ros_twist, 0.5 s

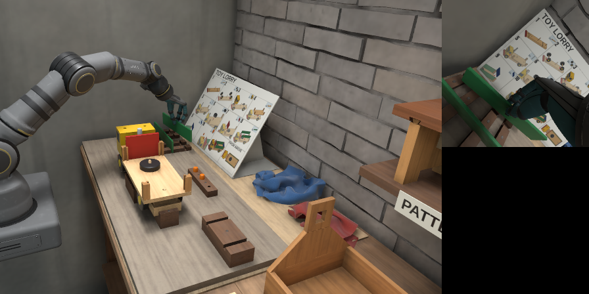R 619 247 112, 1 1 -100, 100 7 1, 1, tips 12 31 105, 21 44 106, 5 46 105. Camera 147 -914 576, 45 79 -41, 88 -47 6

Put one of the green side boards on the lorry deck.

twist: {linear: {x: -0.091, y: -0.211, z: 0.079}, angular: {x: 0.04, y: 0.00, z: -0.01}}
gripper: {position: 0.000}
thumb: {thumb_x: 0.000, thumb_y: 0.000, thumb_z: 0.000}
index: {index_x: 0.000, index_y: 0.000, index_z: 0.000}
middle: {middle_x: 0.000, middle_y: 0.000, middle_z: 0.000}
